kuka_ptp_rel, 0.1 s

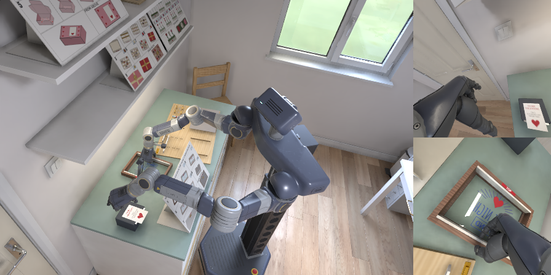R joints 48 71 -110 34 98 -60 -65, 507 -484 35, -32 -46 -83, 53 64 -56, 9, tips 15 30 125, 16 64 126, 6 44 74, -10 40 66, -22 39 59. L joints 13 111 -105 53 98 -55 41, 692 42 403, 1 -14 -99, -100 8 -2, 64, tips 15 7 125, 15 -101 125, 6 -44 74, -9 -40 66, -21 -40 60. Torso joints 680. Base. Camera 611 697 1422, -25 -66 -70, -96 27 9

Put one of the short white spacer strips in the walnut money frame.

R: PTP_REL {A1 0.63, A2 0.86, A3 0.03, A4 1.70, A5 -0.34, A6 -0.50, A7 1.05}
R: GRIP(8.8)
L: PTP_REL {A1 0.01, A2 0.03, A3 -0.01, A4 0.06, A5 -0.01, A6 0.00, A7 0.06}
L: GRIP(63.5)
